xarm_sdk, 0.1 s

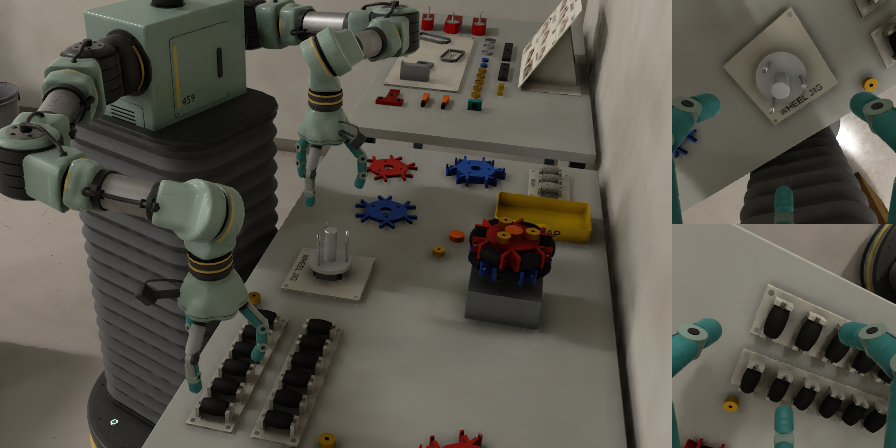R 535 -447 929, 0 0 -100, -25 97 0, 100, tips 0 -62 147, 49 28 147, -49 28 147. L 439 -47 1018, 0 0 -100, 24 -97 0, 112, tips 0 65 147, 55 -32 147, -55 -32 147. Base. Camera 1157 -1076 1651, -48 72 -50, 82 57 2
right.set_servo_cartesian([535.3, -447.5, 929.3, 179.8, -0.2, -165.7])
right.set_gripper_position(600)
right.move_thumb(0.0, -62.2, 146.7)
right.move_index(48.7, 28.1, 146.8)
right.move_middle(-48.7, 28.1, 146.8)
left.set_servo_cartesian([438.9, -47.5, 1017.8, -179.8, -0.1, 13.7])
left.set_gripper_position(671)
left.move_thumb(0.0, 65.4, 147.1)
left.move_index(54.9, -31.8, 146.9)
left.move_middle(-54.9, -31.8, 146.9)
base.move(0.0, 0.0, 0.0)

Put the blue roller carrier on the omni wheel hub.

right.set_servo_cartesian([537.9, -455.1, 885.3, 180.1, 0.1, -161.2])
right.set_gripper_position(491)
right.move_thumb(0.0, -54.2, 146.7)
right.move_index(38.7, 22.1, 146.8)
right.move_middle(-38.7, 22.1, 146.8)
left.set_servo_cartesian([432.4, -47.8, 974.9, -179.9, -0.2, 20.2])
left.set_gripper_position(622)
left.move_thumb(0.0, 60.8, 147.5)
left.move_index(49.5, -28.3, 147.0)
left.move_middle(-49.5, -28.3, 147.0)
